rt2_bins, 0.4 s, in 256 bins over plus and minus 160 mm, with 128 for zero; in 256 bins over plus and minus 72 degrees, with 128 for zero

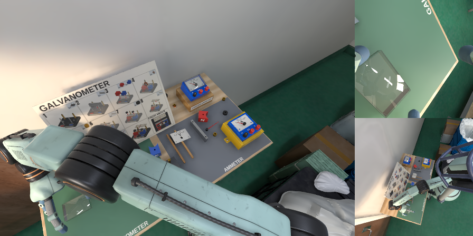R 89 551 70, -60 -29 -74, -71 62 33, 116, tips 0 -66 147, 57 33 147, -57 33 146. Base. Camera 40 206 677, 53 -4 -85, -7 -100 0

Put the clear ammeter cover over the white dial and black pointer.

0 130 129 118 128 128 128 47 128 128 128 128 128 128 128 128 128 128 128 128
